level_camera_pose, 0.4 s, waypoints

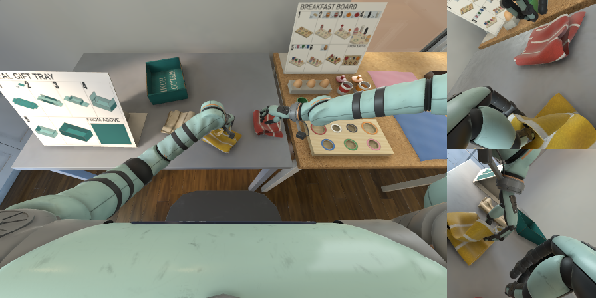R 168 502 365, -27 95 16, -82 -31 47, 6, tips 13 30 105, 18 48 106, 3 49 105. L 17 563 362, -5 100 -7, -51 -8 -86, 0, tips 14 -36 102, 16 -48 105, 4 -46 105. Base. Head 0 60. Camera 1403, 0 90 43, 100 0 0
R542625341473595516418469547006t500500500i500500500m500500500 L504641340495600493449492414000t500500500i500500500m500500500 B500500500 E500500

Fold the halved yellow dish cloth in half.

L505641341495600493449492414000t503475486i500522489m500510495
